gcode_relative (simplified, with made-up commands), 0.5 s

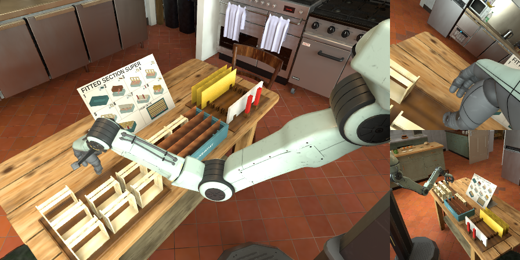R 464 592 162, 2 0 -100, 86 51 2, 44, tips 19 25 149, 31 87 150, 9 88 150, -13 49 79. Base. Camera -170 447 871, 68 -25 -69, -32 -95 2

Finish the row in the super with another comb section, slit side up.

G91 G1 X-50.6 Y100.5 Z-2.6 A0.1 B0.2 C-0.1 S43.9
